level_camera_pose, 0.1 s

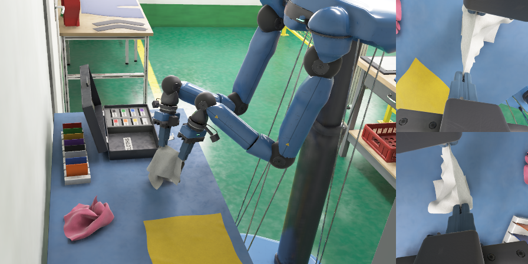R -59 934 1521, -8 96 -28, -68 -26 -68, 2. L 20 934 1440, -29 95 -9, 68 27 68, 2. Base. Camera 1102, 4 50 87, 100 -8 0
R485734630492596472432474432002 L505733610471595491568527568002 B500500500

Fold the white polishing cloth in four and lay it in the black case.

R485731632485594470426469440000 L503731610467594491573531560000
